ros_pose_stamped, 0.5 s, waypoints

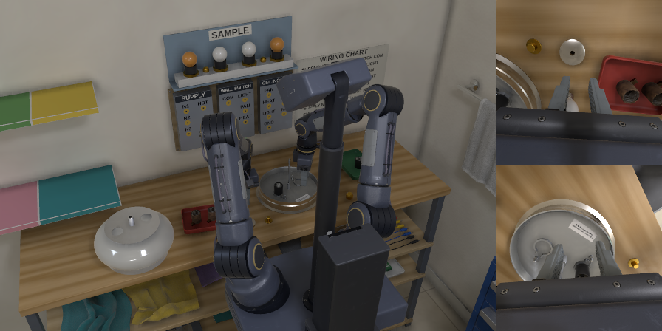R 448 -177 969, 1 1 -100, -84 54 0, 46. L 432 69 945, 0 1 -100, 8 100 1, 27. Base. Camera -819 460 2042, 77 -26 -58, -34 -94 -3
right_pose: {position: {x: 0.4479, y: -0.1773, z: 0.9693}, orientation: {x: -0.479, y: 0.878, z: 0.001, w: 0.004}}
right_gripper: {position: 0.0459}
left_pose: {position: {x: 0.4319, y: 0.0694, z: 0.9450}, orientation: {x: 0.041, y: 0.999, z: 0.003, w: 0.000}}
left_gripper: {position: 0.0272}
base: {forward: 0.0000, left: 0.0000, turn_left: 0.000}

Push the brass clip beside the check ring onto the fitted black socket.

right_pose: {position: {x: 0.4741, y: -0.2922, z: 0.9658}, orientation: {x: -0.277, y: 0.961, z: 0.003, w: 0.001}}
left_pose: {position: {x: 0.3941, y: -0.0141, z: 0.9337}, orientation: {x: 0.073, y: 0.997, z: -0.001, w: 0.001}}
left_gripper: {position: 0.0243}
